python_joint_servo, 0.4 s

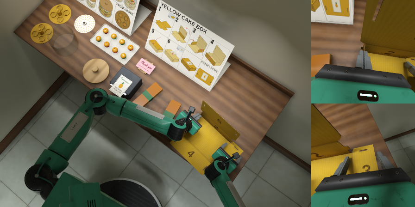R joints 78 70 -96 122 -149 65 88, 598 -379 18, 69 -17 -71, -30 -95 -5, 81. L joints 82 3 -91 87 -141 74 75, 664 -162 66, 68 -20 -71, -29 -96 -1, 1. Torso joints 566. Base. Camera 202 -279 1670, 25 19 -95, 49 -87 -5
right.servo_j([1.362, 1.221, -1.678, 2.125, -2.601, 1.143, 1.527])
right.gripper.move(0.081)
left.servo_j([1.428, 0.045, -1.586, 1.519, -2.467, 1.283, 1.306])
left.gripper.move(0.001)
torso.move(0.566)
base.move(0.000, 0.000, 0.000)

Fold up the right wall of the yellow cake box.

right.servo_j([1.356, 1.195, -1.674, 2.118, -2.598, 1.146, 1.541])
right.gripper.move(0.080)
left.servo_j([1.428, 0.044, -1.585, 1.515, -2.466, 1.282, 1.304])
left.gripper.move(0.000)
